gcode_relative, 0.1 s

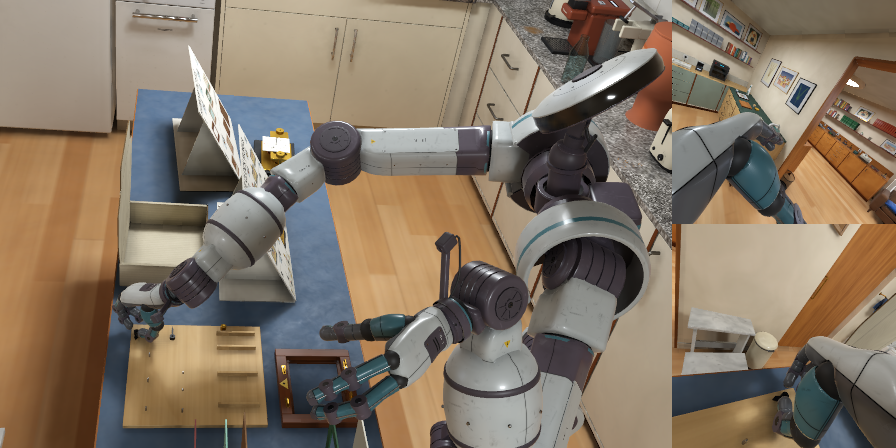R 879 38 16, 8 -3 -100, 87 -49 8, 7, tips 24 38 133, 26 77 135, 8 54 93. L 470 636 609, 90 3 -44, -2 -99 -11, 119, tips 21 14 152, 30 -130 154, 6 -130 154. Base. Camera 520 1418 1396, -3 -81 -58, -99 -7 15

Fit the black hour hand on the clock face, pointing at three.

T1 G91 G1 X-1.1 Y0.7 Z0.4 A0.0 B0.0 C0.0 S2.8
T1 M100 (thumb) 0.0 3.0 0.0
T1 M100 (index) 0.0 -3.0 0.0
